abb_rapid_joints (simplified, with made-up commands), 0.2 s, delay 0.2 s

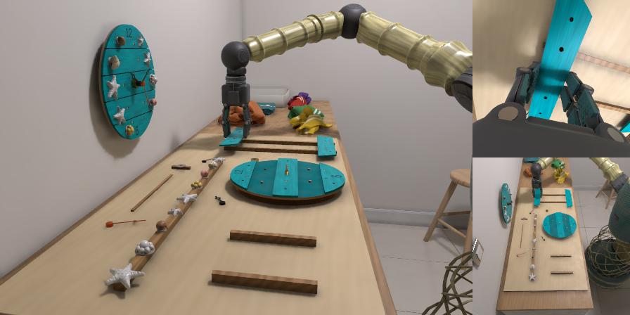R joints 137 60 36 103 -71 -76 -45, 701 -459 63, -1 0 -100, -96 27 1, 49. Torso joints 472. Base. Camera 775 709 317, -6 -96 -28, -100 6 -1
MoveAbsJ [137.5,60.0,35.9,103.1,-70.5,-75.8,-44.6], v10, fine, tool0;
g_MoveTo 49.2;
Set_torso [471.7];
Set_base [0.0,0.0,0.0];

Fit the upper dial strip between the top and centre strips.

MoveAbsJ [140.9,55.1,35.3,105.8,-65.7,-75.3,-16.3], v300, fine, tool0;
g_MoveTo 43.5;
